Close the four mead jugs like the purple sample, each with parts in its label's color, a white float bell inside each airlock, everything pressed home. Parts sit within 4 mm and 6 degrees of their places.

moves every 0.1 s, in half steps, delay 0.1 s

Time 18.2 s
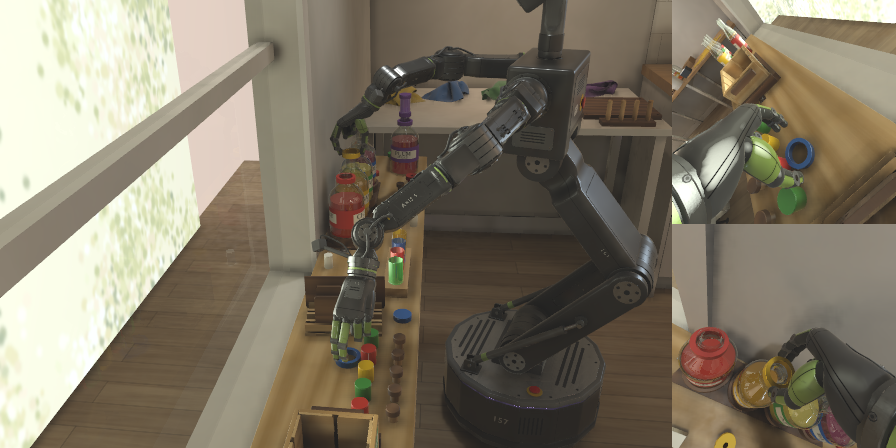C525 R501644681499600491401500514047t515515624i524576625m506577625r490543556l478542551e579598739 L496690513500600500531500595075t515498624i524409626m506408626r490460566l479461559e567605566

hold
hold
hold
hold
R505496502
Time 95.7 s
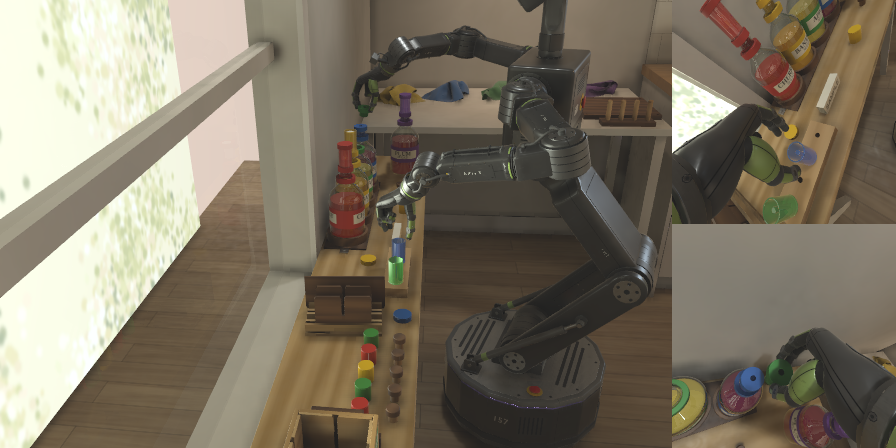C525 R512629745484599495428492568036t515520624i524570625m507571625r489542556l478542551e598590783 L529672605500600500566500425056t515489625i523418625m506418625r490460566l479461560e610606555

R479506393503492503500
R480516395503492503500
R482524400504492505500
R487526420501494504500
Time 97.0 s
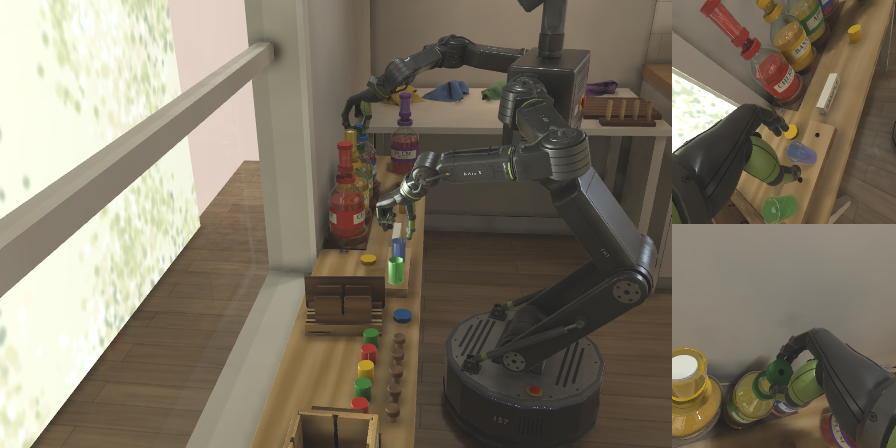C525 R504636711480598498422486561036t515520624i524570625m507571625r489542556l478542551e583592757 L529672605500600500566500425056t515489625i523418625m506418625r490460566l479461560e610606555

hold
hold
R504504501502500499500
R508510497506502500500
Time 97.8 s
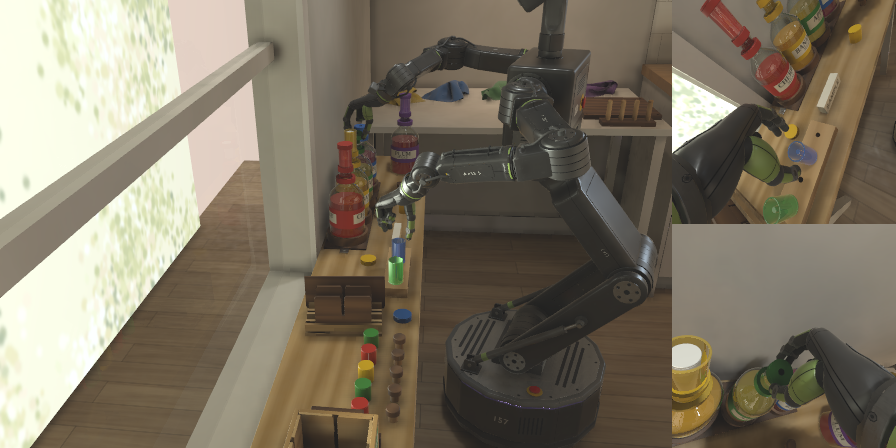C525 R506640710480598501422484561036t515520624i524570625m506571625r490543556l478542551e583593756 L529672605500600500566500425056t515489625i523418625m506418625r490460566l479461560e610606555

R501498502489500487500
R494502506482500479500
R493506509481500477500
R493506509487500481500
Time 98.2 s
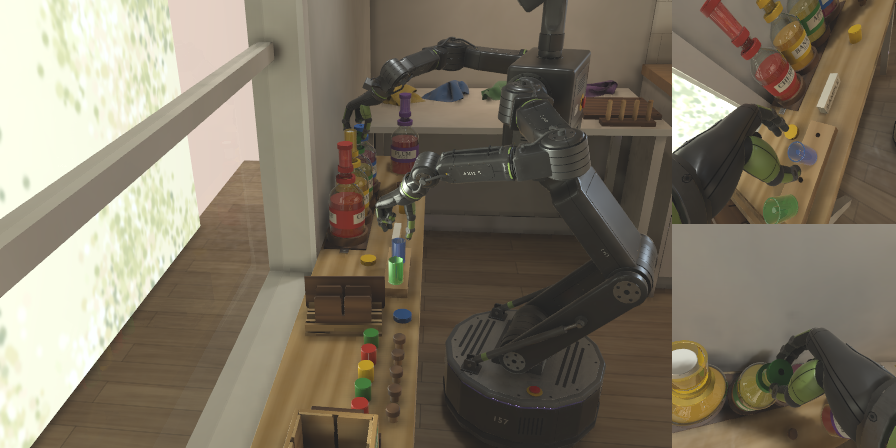C525 R505640711491599491422499562036t515520624i524570625m506571625r490543556l478542551e583594756 L529672605500600500566500425056t515489625i523418625m506418625r490460566l479461560e610606555

R496504506493500492500
hold
hold
hold
R503496501
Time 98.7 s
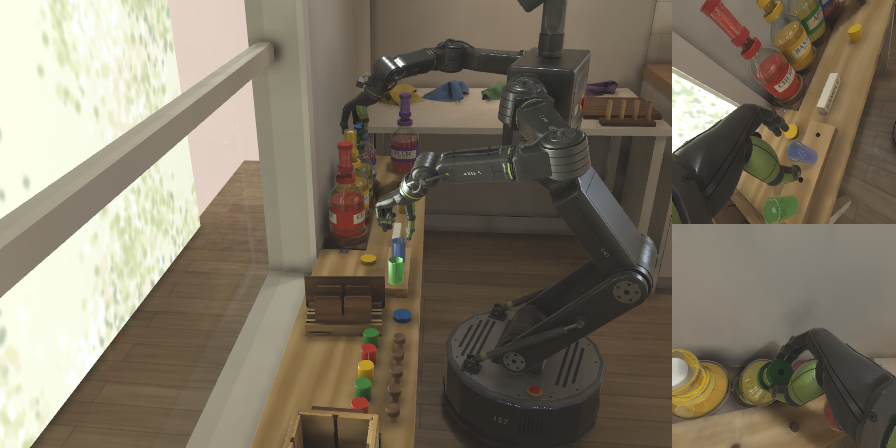C525 R505642711497599487422506562036t515520624i524570625m506571625r490543556l478542551e583595755 L529672605500600500566500425056t515489625i523418625m506418625r490460566l479461560e610606555

hold
R503496501
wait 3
R503504503t500509499i499495499m500495499 L503526501t500496500i500505500m500505500
R503510501t500501500i500499500m500499500 L504552501e489508500
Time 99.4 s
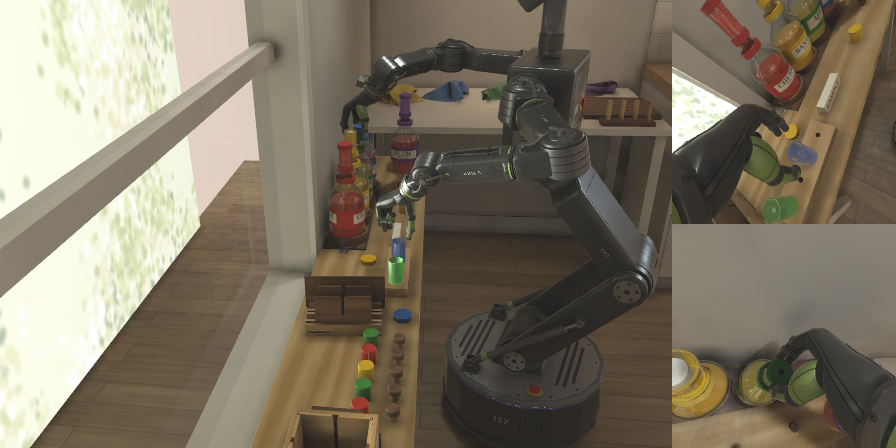C525 R505641711497599487422506562036t515520624i524570625m506571625r490543556l478542551e583595755 L529672605500600500566500425056t515489625i523418625m506418625r490460566l479461560e609606555

R503512501t500498500i500502500m500502500 L504552499t500496500i500505500m500505500e489510500
R503508501t500497500i500504500m500504500 L503536501t500496500i500505500m500505500e487506500
Rt500493500i500510500m500510500r500499502l500499501 L503516501t500496500i500505500m500505500e492504501
R503494501m500508500r500500504l501497503 L503504501t500496500i500505500m500505500e500504500
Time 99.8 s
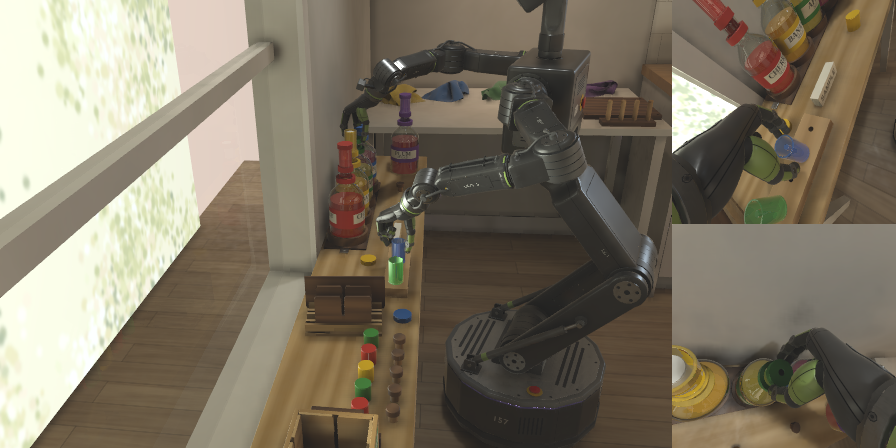C525 R505644711497599487422506562041t515517625i524572625m506573625r490543556l478542551e583596755 L529682604500600500566500425045t515484625i523424625m506424625r490460566l479461560e607607555

R503472501t500497500r500499504l501498505 Lt500496500i500505500m500505500
R508450504r500499503 L503496501500498500500t500495500i500505500m500505500
R538448525502498499500t500501500r500497504 L503496501t500495500i500505500m500505500
R573456544r500499505l500500502e529480570 Lt500495500i500505500m500505500
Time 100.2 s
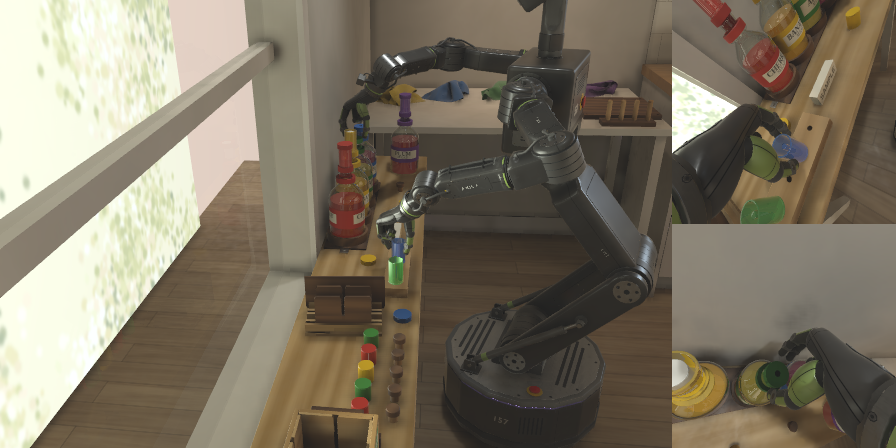C525 R506637712497599487422506562054t515512625i524581625m506581626r490542561l478539556e584592759 L529683604500600500567500426032t515479625i523431625m506432625r490460566l479461560e607608555

R592470557502498499500r500499503e541488587 Lt500498500i500501500m500501500
R597484559r500500502l501500502e544494582 L503490503t501491498i500503499m500503499r500500499l500500499
R597494559503498497500l501500502 L501454502t501484496i499506498m500505497r500500497l500500497
R595502560503498497500r500500501 L499418504t501481495i499509497m500508496
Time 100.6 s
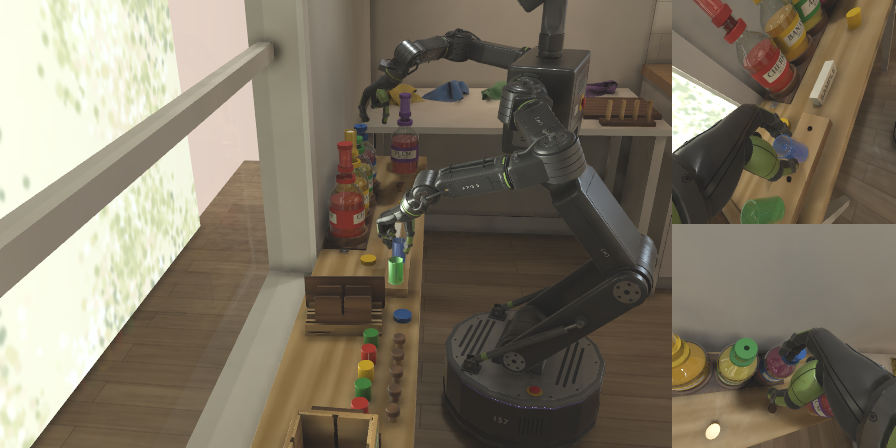C525 R525632724497599489421505561053t515513625i524581625m506581625r490540565l479539558e595590778 L529681605500600500567500425030t515477625i524432626m506433626r490460566l479461559e608607555

R594506563504498499500l500500501 L498408530501500502500t501483496r500500497l501500497e506492500
R593512565l500500501 L496414561503500503500t502483496i499510498m500509497r500500497e487500500
R591518568501498497500 L492424579503502503500r500500497l501499498
R586520570501498497500 L490432586503502503500r500500497l500500498
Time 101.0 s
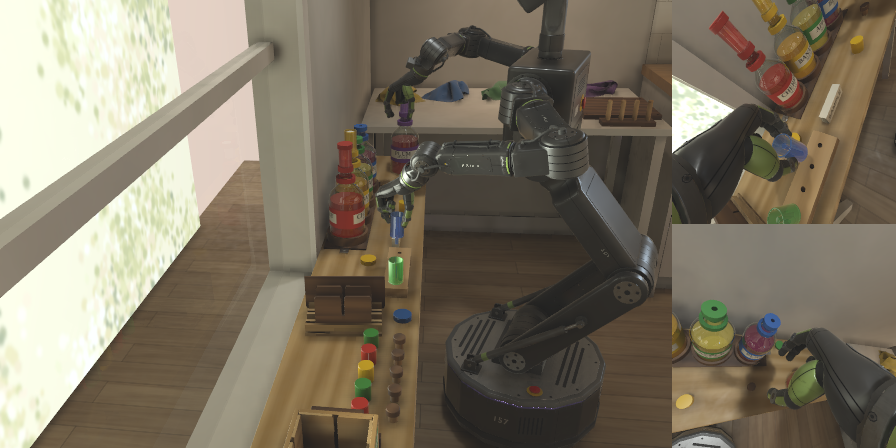C525 R543633735498600491420503560053t515513625i524581625m506581625r490540566l479539559e605591790 L529664611499600501567502426029t515476624i524432625m506433625r490460562l479461556e609606555

R582528571503498497500 L491442590503500501500
R579532574504498499500 L492444592503500503500t501482495r500499497l500500498
R571536577504498499500 L491448594503500503500
R564540579502498499500 L491450596503500503500
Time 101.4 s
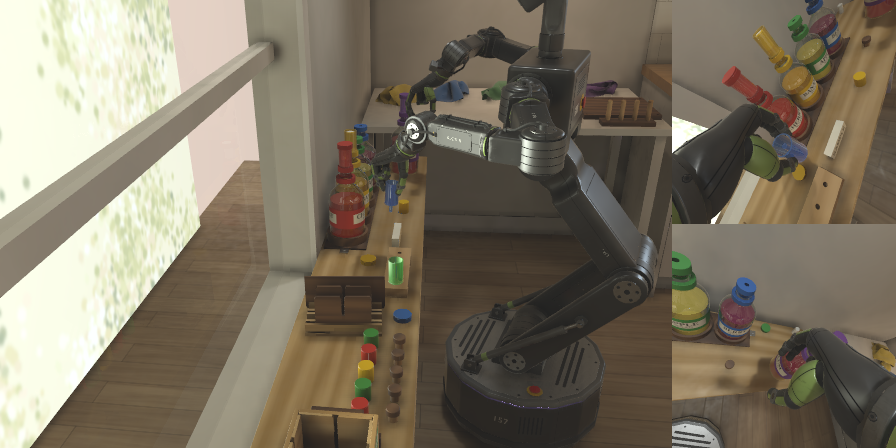C525 R563640753498600493419502559053t515513625i524581625m506581625r490540566l478539559e631596806 L526650633496600503566505425029t515476624i524433626m506433625r490459558l479461553e591603557

R554544583502498499500 L491452596505500502500r499499498l500499499
R547550585502498499500 L492454598
R535556587502498499500 L490456599503500503500
R520558588504498499500 L490458599503500503500t502482496i498510497r500498499l500499499
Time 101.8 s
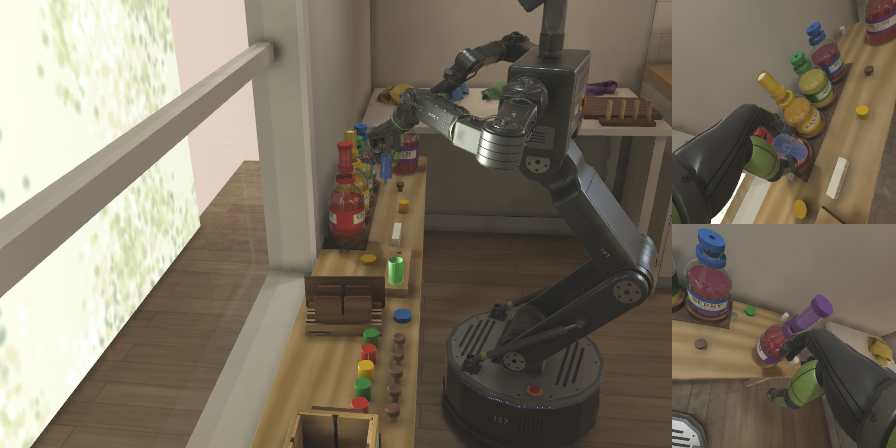C525 R574651771499600495418502558053t515513625i524581625m506581625r490540566l478539560e656603811 L525640655495600506566508425029t515476624i524433626m506433625r490458556l478460552e569601564

R503562588504498499500 L490460599503500503500
R490564586503498501500 L489462601503500503500e406474575
R476566583503498501500 L489466601503500503500e414468581
R464566578504498501500 L488468599504500505500
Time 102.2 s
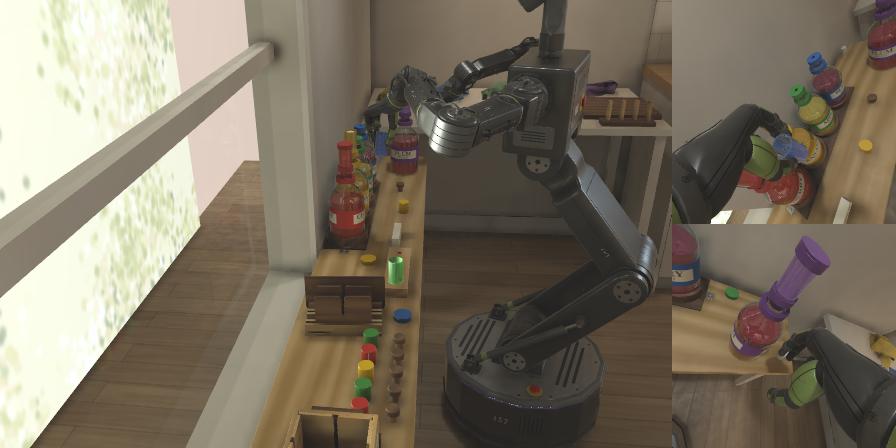C525 R574665791500600497417502556053t515513625i524581625m506581625r490540566l478539560e664607810 L522632677492599508566511426029t515477624i524433625m506434625r490457556l478459551e549596581

R452564570 L488472599
R446560563503500501500e453514499 L487472602503500503500
R449548549503500501500 L486474600506500504500
R459530535 L486478600
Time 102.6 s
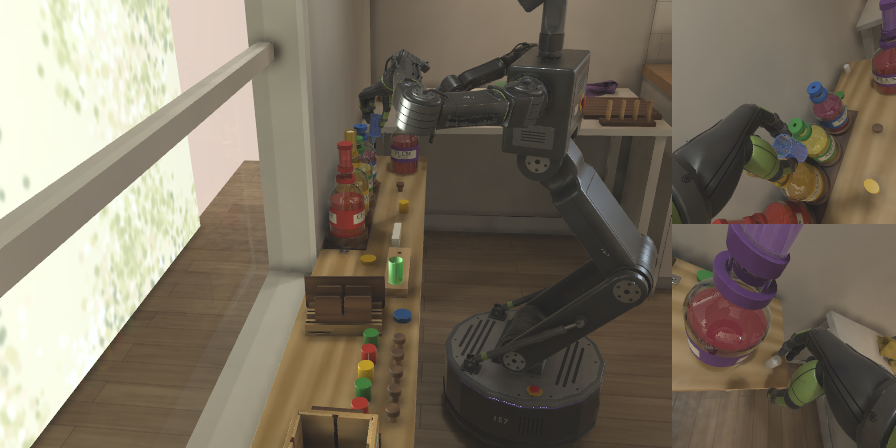C525 R564680806501600499417501555053t515513625i524581625m506581625r490540566l478539560e655610810 L519626700490599511566514426029t515477624i524433625m506434625r490457556l478459551e535591602

R480514515503500501500 L486482600503500503500
R492502503 L484486601504500505500e474484600
R499498498501500502500 L482494600504500505500e481488598
L481502596506500504500t503481496m500508498e488494593
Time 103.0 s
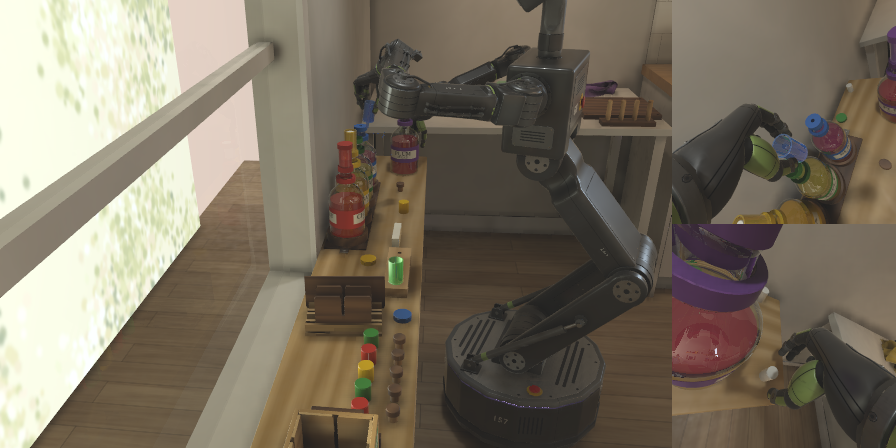C525 R560683810500600500416500555053t515513625i524581625m506581625r490540566l478539560e653611810 L516623723488598513565518426029t515477624i524433625m506434625r490457556l478459551e529588624

L481508579e493504577
R501496496 L484508557503500503500
L490506527
hold
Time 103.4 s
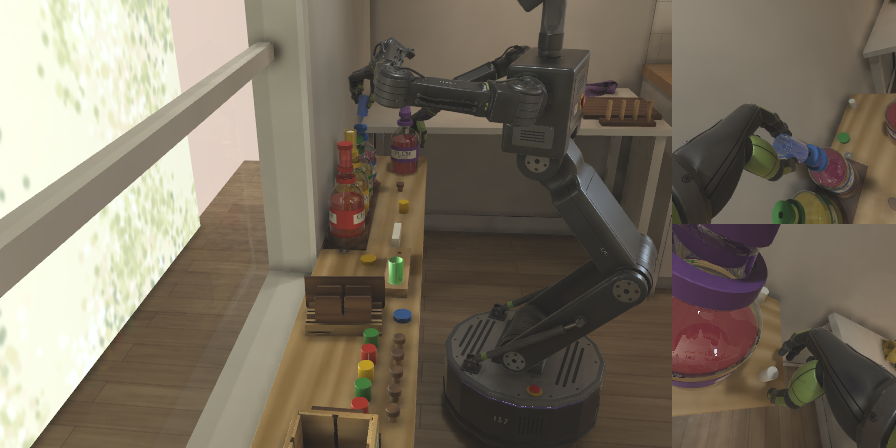C525 R560683810500600500416500555053t515513625i524581625m506581625r490540566l478539560e653611810 L513625739487598515565520427029t516477625i524433625m506434626r490457556l478459551e529589636

L501498496
hold
hold
hold
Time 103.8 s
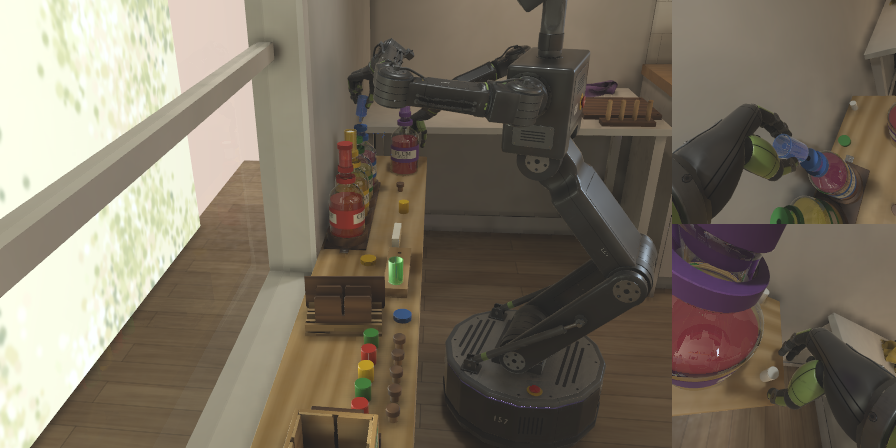C525 R560683810500600500416500555053t515513625i524581625m506581625r490540566l478539560e653611810 L512625739486598515565521427029t516477625i524433625m506434626r490457556l478459551e529589636

L501498496
R499498496 L500498494
hold
R501498496
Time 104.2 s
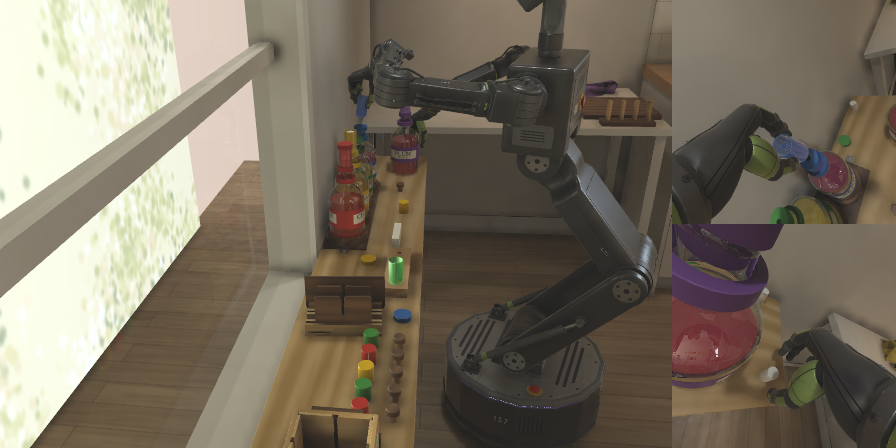C525 R560683810500600500416500555053t515513625i524581625m506581625r490540566l478539560e653611810 L512625739486598515565521427029t516477625i524433625m506434626r490457556l478459551e529589636

hold
hold
L503504497
L502512495501500502500
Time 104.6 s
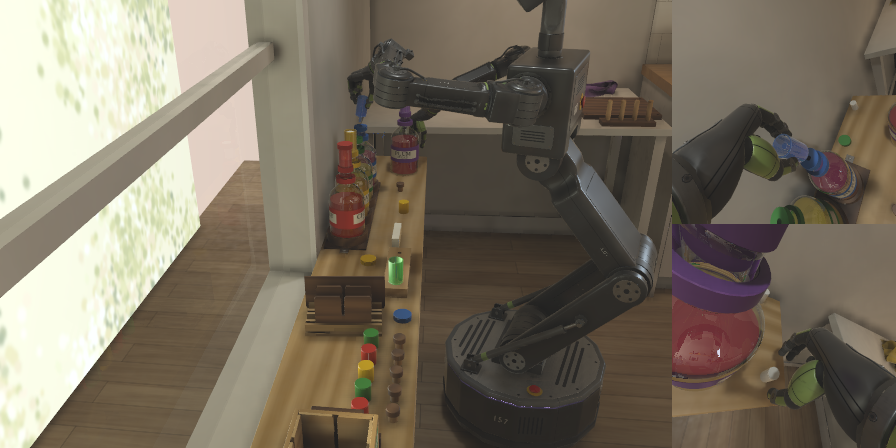C525 R560683810500600500416500555053t515513625i524581625m506581625r490540566l478539560e653611810 L512625739486598516565521427029t516477625i524433625m506434626r490457556l478459551e529589636

L502516495
L502512495
L504506494
L506500492499500496500
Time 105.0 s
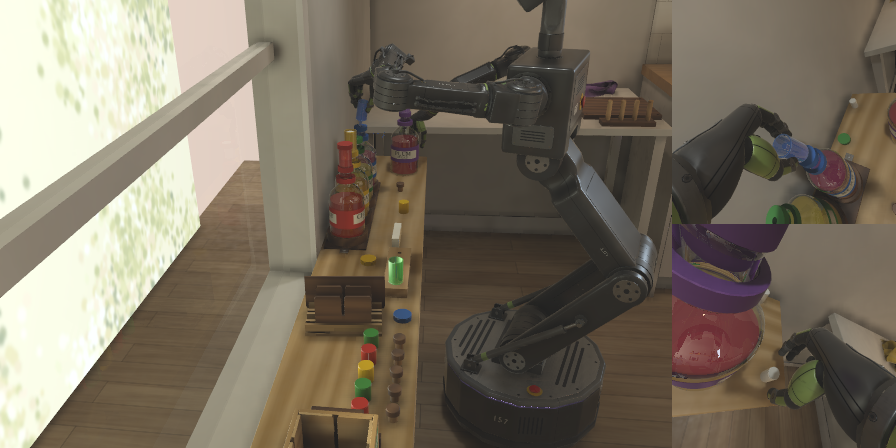C525 R560683809500600500416500555053t515513625i524581625m506581625r490540566l478539560e653611810 L513628739485598516565521427029t516477625i524433625m506434626r490457556l478459551e528591635

L498498501490498489500
L489498510481500483500
L488502515481502483500
L489504512485500486500
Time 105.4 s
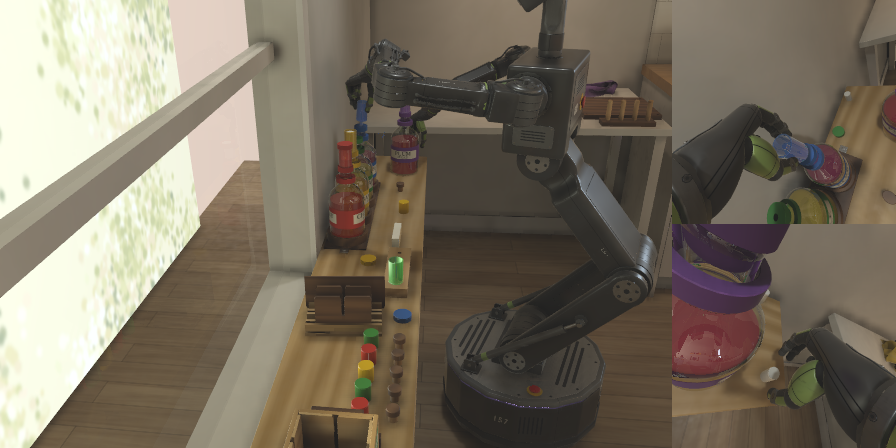C525 R560683809500600500416500555053t515513625i524581625m506581625r490540566l478539560e653611810 L512629740494600506566508426029t516477625i524433625m506434626r490457556l478459551e529590639

L494502506491500493500
hold
hold
hold
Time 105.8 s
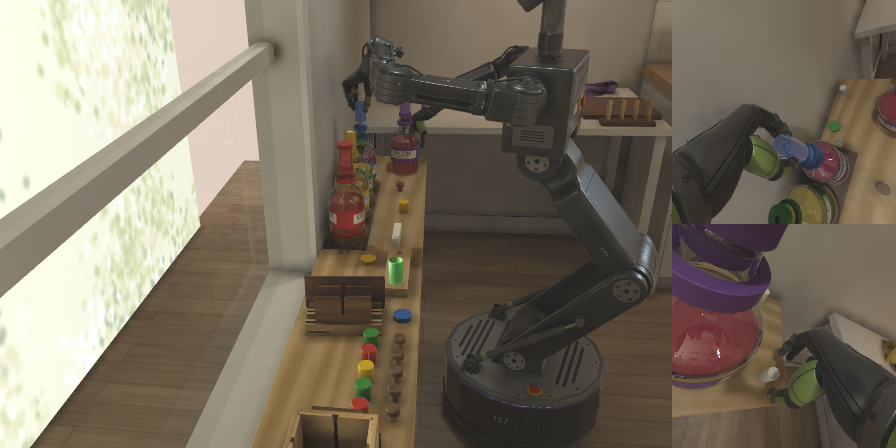C525 R560683809500600500416500555053t515513625i524581625m506581625r490540566l478539560e653611810 L511630741499600500566501425029t516477625i524433625m506434626r490457556l478459551e529589645

L499512496t501478493i499511497m499510496
L499528498t503467488i498517495m499515494
L501534497t503466487m499516493
L501528496t503465487i497519494m500517493
